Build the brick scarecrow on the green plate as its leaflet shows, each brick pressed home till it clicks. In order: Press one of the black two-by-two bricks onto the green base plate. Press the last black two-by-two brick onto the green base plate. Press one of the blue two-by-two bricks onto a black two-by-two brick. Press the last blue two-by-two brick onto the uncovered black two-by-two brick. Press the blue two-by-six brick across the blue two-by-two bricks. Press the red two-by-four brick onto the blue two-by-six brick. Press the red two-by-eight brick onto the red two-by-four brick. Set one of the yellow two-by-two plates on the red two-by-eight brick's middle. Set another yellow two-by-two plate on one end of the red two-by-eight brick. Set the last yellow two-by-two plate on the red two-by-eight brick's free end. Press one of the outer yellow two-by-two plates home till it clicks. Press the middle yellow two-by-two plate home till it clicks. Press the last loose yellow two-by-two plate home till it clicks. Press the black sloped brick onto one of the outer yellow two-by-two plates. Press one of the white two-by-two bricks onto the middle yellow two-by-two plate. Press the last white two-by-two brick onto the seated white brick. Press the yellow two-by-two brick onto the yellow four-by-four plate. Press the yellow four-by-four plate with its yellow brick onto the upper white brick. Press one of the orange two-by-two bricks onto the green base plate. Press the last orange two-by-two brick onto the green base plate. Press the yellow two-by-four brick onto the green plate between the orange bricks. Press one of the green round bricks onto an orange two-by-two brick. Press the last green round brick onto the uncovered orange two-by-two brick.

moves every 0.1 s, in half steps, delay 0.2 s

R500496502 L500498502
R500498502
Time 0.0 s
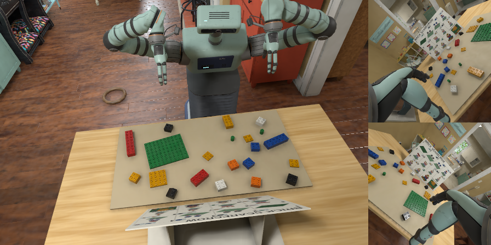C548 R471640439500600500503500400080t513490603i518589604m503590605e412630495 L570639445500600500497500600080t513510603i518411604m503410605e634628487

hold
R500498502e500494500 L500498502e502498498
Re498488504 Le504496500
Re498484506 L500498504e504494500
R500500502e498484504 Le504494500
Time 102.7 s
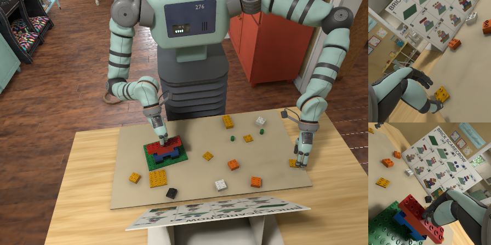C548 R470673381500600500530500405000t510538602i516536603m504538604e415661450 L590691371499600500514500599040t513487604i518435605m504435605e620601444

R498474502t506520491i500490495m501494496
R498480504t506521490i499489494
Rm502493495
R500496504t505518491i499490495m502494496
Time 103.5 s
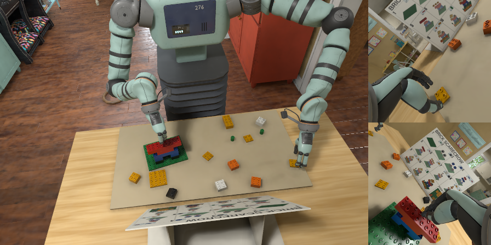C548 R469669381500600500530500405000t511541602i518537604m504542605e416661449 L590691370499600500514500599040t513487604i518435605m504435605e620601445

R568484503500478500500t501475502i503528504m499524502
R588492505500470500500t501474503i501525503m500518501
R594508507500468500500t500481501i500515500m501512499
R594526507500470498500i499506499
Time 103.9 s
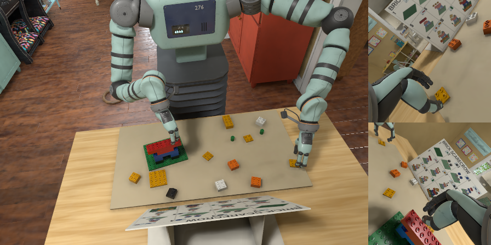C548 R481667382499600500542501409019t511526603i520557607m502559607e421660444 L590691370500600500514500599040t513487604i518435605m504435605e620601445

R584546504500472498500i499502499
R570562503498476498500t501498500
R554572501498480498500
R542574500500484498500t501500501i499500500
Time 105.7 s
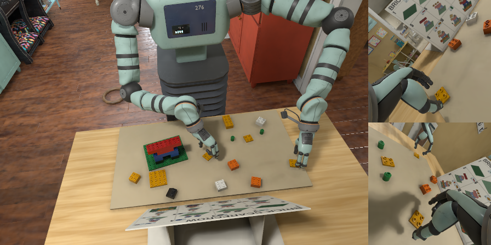C548 R510691382500600500569500428050t513497605i515582606m504539579e433659439 L590691370499600500514500599040t513487604i518435605m504435605e620601445

Rm500500496
hold
Ri500497501
R498502502t501506501i500489497
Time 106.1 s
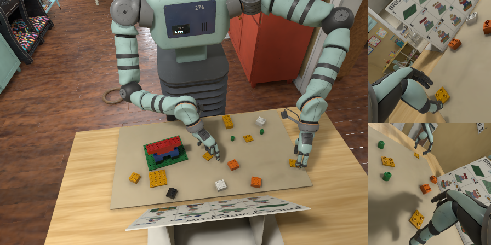C548 R510691382500600500569500428060t512490603i513589604m505537562e433659439 L590691370499600500514500599040t513487604i518435605m504435605e620601445

R496510502500498500500t501509499i500483489
R496516502t500512494i500485487
R498516502t500513488i501490491
R498516502t500511488i500497497
R498518502t500506495
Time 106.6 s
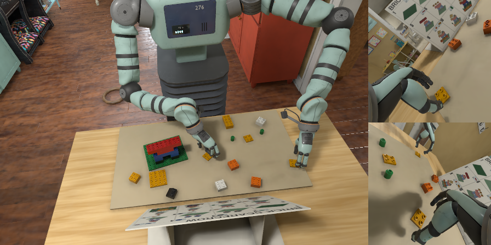C548 R510693382500600500570500428044t513497604i513573597m505537562e432659439 L590691370499600500514500599040t513487604i518435605m504435605e620601445

R500518502t500505500i501494499m500500499
R500518502t500500499i500498500m500500501
R498516502t500501498i500497499m500500501
R498512502t500508497i501493498m500500498
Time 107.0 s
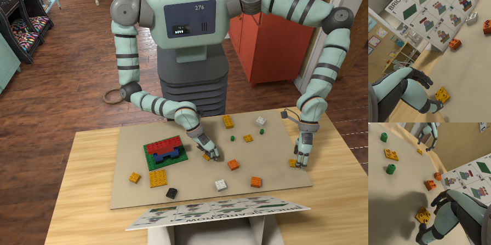C548 R510698382500600500570500428028t513511593i513566591m505537562e433660440 L590691370499600500514500599040t513487604i518435605m504435605e620601445

R498508502t500501498i500502500m501500500
R498506502t500500499i500503501m500500501
R498504502i499505501m500500501
R498504502
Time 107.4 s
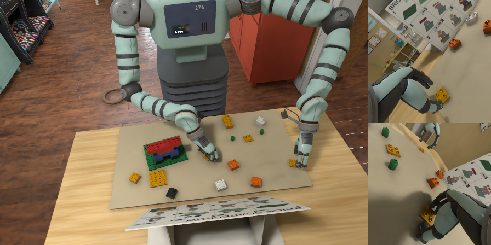C548 R510702382499600500570500428021t513515591i514561590m505537561e433660440 L590691370499600500514500599040t513487604i518435605m504435605e620601445

R498506502t501498500i499504501
Rt501497501
Ri499505502
hold
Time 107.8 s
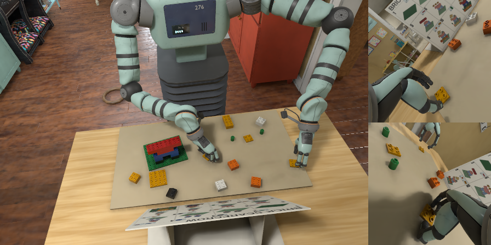C548 R510702382500600500570500428023t513515590i514563590m505537562e433660440 L590691370499600500514500599040t513487604i518435605m504435605e620601444

Ri500502502
R498502502t501505500i500496501
R498500502t501510500
Ri500496501
R496500504t500502500i500495501
Rt499495500i500499500
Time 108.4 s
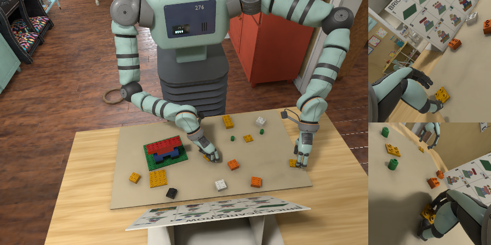C548 R510702382500600500570500428017t514520591i514562591m505537562e433660440 L590691370499600500514500599040t513487604i518435605m504435605e620601444

Rt500497499i501496499m500500498
R496500504t500500499m500500497
R498496502t500503499i500495499
R498490502i500496500m500500497
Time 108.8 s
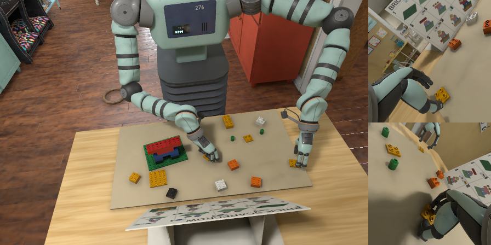C548 R510702382500600500570500428018t513518591i514561591m505537562e433660440 L590691370499600500514500599040t513487604i518435605m504435605e620601445

R498482502t500503500
R496468502t501504499m500500497
R494454501500502498500i501496499
R482436500502506498500m500500497
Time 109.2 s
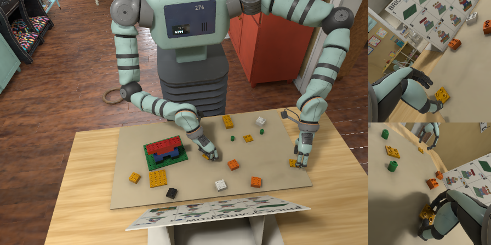C548 R509700382500600500570500428016t513519591i514559591m505537558e433660440 L590691370499600500514500599040t513487604i518435605m504435605e620601445

R468420501504510498500t500504499
R454414501506514499500
R446412501506518499500
R436418502508522499500
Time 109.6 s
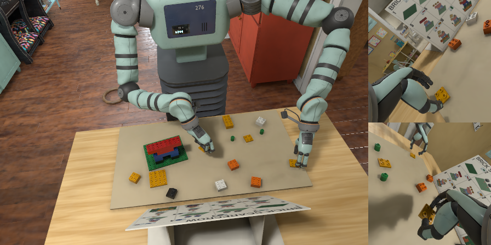C548 R506687382501600501566500425016t514519590i514559591m505537555e431660439 L590691370499600500514500599040t513487604i518435605m504435605e620601445

R425430503510526499500
R413450501510528499500
R403470500512530499500
R404496498512530499500
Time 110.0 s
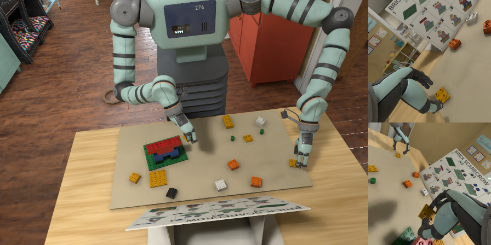C548 R490668382504600508551504414016t514519591i515559591m505537555e426659439 L590691370499600500514500599040t513487604i518435605m504435605e620601445

R412520493510526501500
R440532494508516501500
R472534499
R490524501
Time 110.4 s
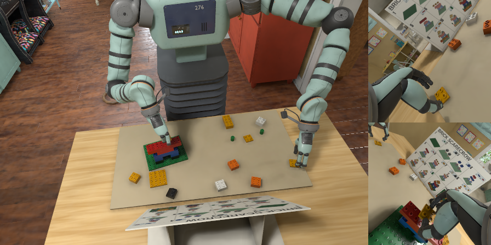C548 R471669381507599514533511406016t514519591i515559591m505537555e417659444 L590691370499600500514500599040t513487604i518435605m504435605e620601445

R498508502
hold
hold
hold
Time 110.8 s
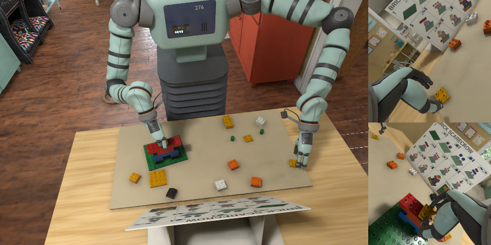C548 R469674381507599515532512406016t514519591i515559591m505537555e415660447 L590691370499600500514500599040t513487604i518435605m504435605e620601445

R500500502500504504500
R500502502499506506500
R498502502498504504500
R498502502
R498502500500500500500
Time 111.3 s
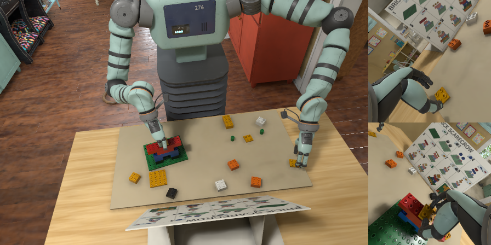C548 R469674381505599515529513405016t514519591i515559591m505537555e416660447 L590691370499600500514500599040t513487604i518435605m504435605e620601445

hold
R500498500
R502498502
R500500504
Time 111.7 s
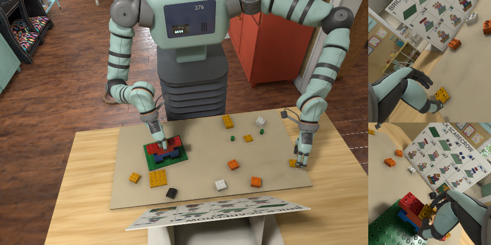C548 R469675381505599514529513405016t514519591i515559591m505537555e416660447 L590691370499600500514500599040t513487604i518435605m504435605e620601445

R497498506
R496498504
R496498500
R496500500
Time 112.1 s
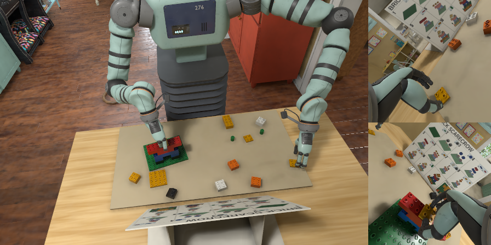C548 R469675381505599514529512405016t514519591i515559591m505537555e416660447 L590691370499600500514500599040t513487604i518435605m504435605e620601445

R498502502
hold
hold
L494472501e500478496
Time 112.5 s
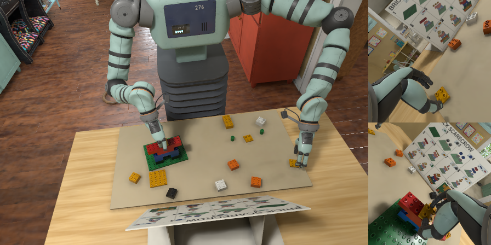C548 R469675381505599514529512405016t514519590i515559591m505537555e416660447 L590691370499600500514500599040t513487604i518435605m504435605e620601445

L490444501
L486424503
L482416502
L482428502
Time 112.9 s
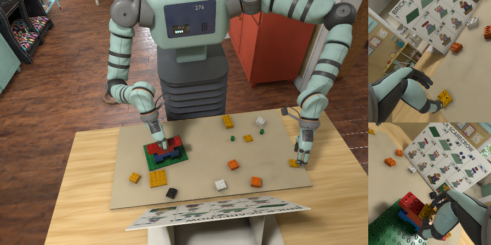C548 R469675381505599514529513405016t514519590i515559591m505537555e416660447 L589685370499600500514500599040t513487604i518435605m504435605e620596445

L486450503
L494472501
hold
hold
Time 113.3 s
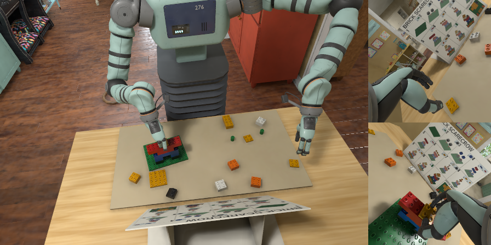C548 R469675381505599514529513405016t514519590i515559591m505537555e416660447 L586671371500600500514500599040t513487604i518435605m504435605e622587447

hold
hold
L494496499500502498500
L486496495498506496500e497510494
L477498488499510494500e495524489
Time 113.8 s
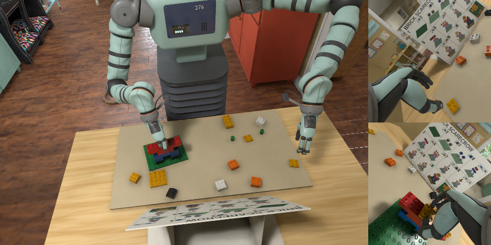C548 R469675381505599514529513405016t514519590i515559591m505537555e416660447 L586670370499600500514500599040t513487604i518435605m504435605e622586447

L470498483499514494500e493538487
L464496482499518494500e495550493
L461494484501520494500e494562497
L465492486501522494500e492570499
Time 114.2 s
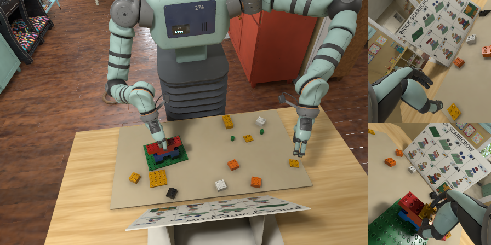C548 R469675381505599514529513405016t514519590i515559591m505537555e416660447 L582670368503600499522500598040t513487604i518435605m504435605e621591445

L475492491500522498500e493576507
L490492497502522500500e492580517
L504494504502522502500e491580525
L519496510502518504500e491574531
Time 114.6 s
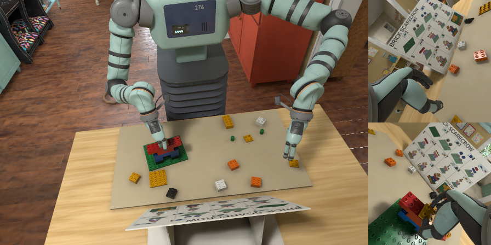C548 R469675381505599514529513405016t514519590i515559591m505537555e416660447 L575669364507600500537498593040t513487604i518435605m504435605e620606446

L531498515501516506500e490568535
L536500520499514506500e492558535
L536504522500510504500e493546531
L530502519500508504500e493534525
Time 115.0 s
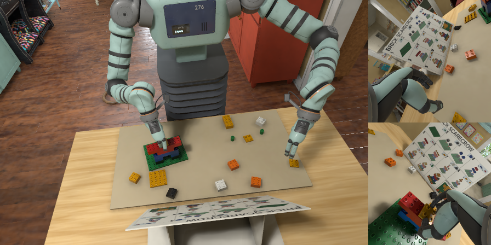C548 R469675381505599514529513405016t514519590i515558591m505537555e415660448 L577669366504600501550497587040t513487604i518435605m504435605e618622453

L521500512e494520516
L507500507
L500498502500500500500
hold
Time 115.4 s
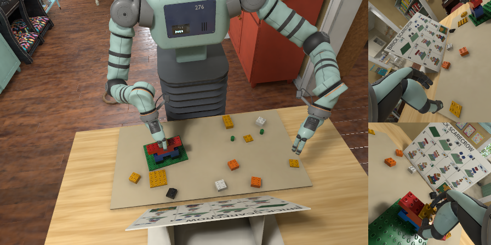C548 R469675381505599514529513405016t514519590i515558591m505537555e415660448 L585670370500600500557500582040t513487604i518435605m504435605e617630459

hold
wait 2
Rt500502500i500497499 L500506502498494500500
Rt500501500i500499500 L504518502498484500500
R498498502t500499500i500501500 L506530501500476500500
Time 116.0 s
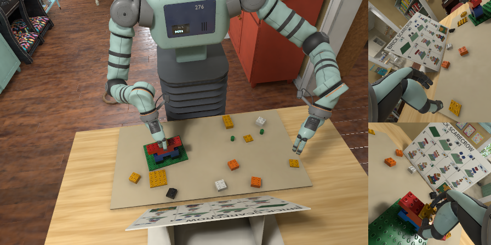C548 R469675381505599514529513405016t514519590i515558591m505537555e416660448 L586670370500600500557500582040t513487604i518435605m504435605e617630459

Rt500498500i500501500 L506538501500472500500
R498496502t500497500i500502500 L508542501500468500500
R498490502t500497500i500503500 L510544503500468500500
R498474502t499494500i499507500m500500502 L508542503498470498500
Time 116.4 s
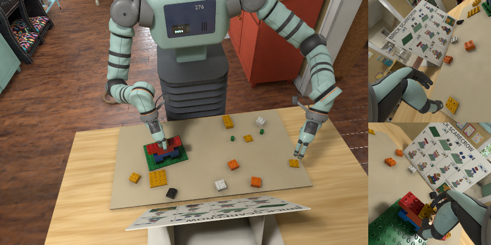C548 R469675381505599515529513405017t514518590i514560591m505537555e415660448 L587677370500600500542500591040t513487604i518435605m504435605e616633461

R490462503498498500500t498495500m500500504 L508538503498472498500
R461468506496494500500t499496500m500500505 L504532502500480500500
R433482509494488501500m500500505 L502526502500488500500
R416496512492486501500 L498512502
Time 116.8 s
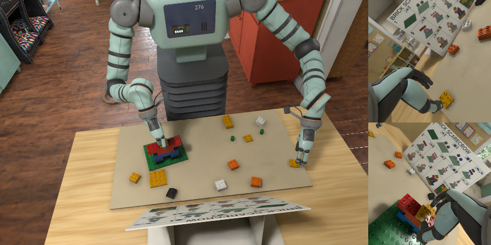C548 R468671381505599514529512405026t513513591i514566591m505537556e415659446 L590687370500600500520500598040t513487604i518435605m504435605e612639464

R410506513490486501500m500500502e442492554 L498500502
R408510513490484501500e448492559
R410512511492484503500m500500501e452488557
R417510510492486503500e459486550
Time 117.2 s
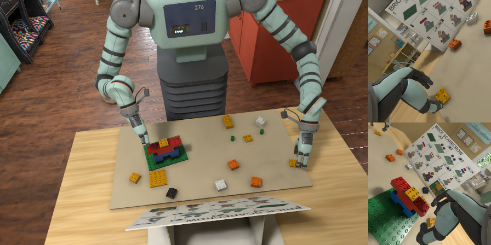C548 R451670383503600508539506408028t513511591i513567591m505537561e402657455 L590691370500600500514500599040t513487604i518435605m504435605e611641464

R427510509492488503500e467488545
R451514507494492501500e485494533
R473516505498496502500e496500520
R489510505500498502500e501502508
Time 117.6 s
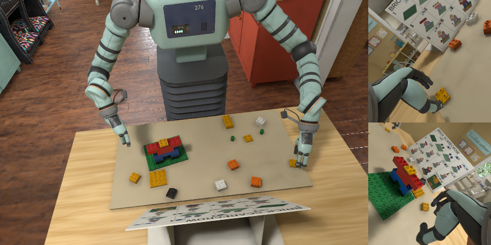C548 R432672385501600501549501413028t513511591i513567591m505537562e393654467 L590691370500600500515500599040t513487604i518435605m504435605e611641464

hold
hold
hold
hold
